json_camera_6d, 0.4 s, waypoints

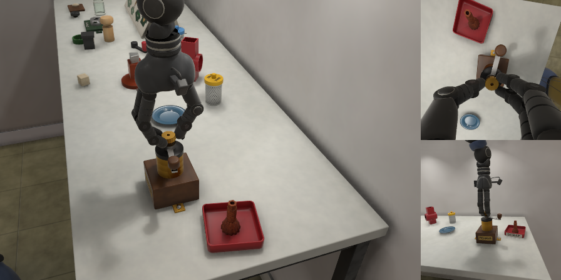R -83 -15 792, -1 80 60, -92 23 -32, 20, tips 0 -22 177, 15 20 178, -15 20 178. Base. Camera 618, 2 -80 -59
{"arm": {"position": [-0.083, -0.015, 0.792], "rotation": [0.398, 0.551, -0.733, -0.917, 0.231, -0.325], "gripper": 0.020, "thumb": [0.000, -0.022, 0.177], "index": [0.015, 0.020, 0.178], "middle": [-0.015, 0.020, 0.178]}, "base": [0.000, 0.000, 0.000]}

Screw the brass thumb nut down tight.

{"arm": {"position": [-0.084, -0.015, 0.791], "rotation": [-0.399, 0.545, -0.738, -0.917, -0.249, 0.311], "gripper": 0.004, "thumb": [0.000, -0.017, 0.175], "index": [0.015, 0.016, 0.177], "middle": [-0.015, 0.018, 0.177]}, "base": [0.000, 0.000, 0.001]}
